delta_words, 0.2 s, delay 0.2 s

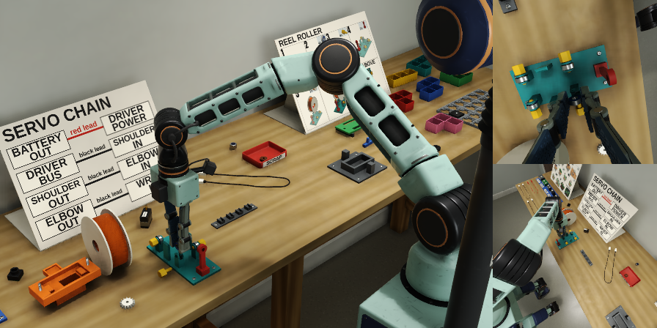R -145 920 1206, 2 100 0, 67 -2 -75, 20. Camera 995, 0 51 86, 100 0 0

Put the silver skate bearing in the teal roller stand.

R down 10 close 9
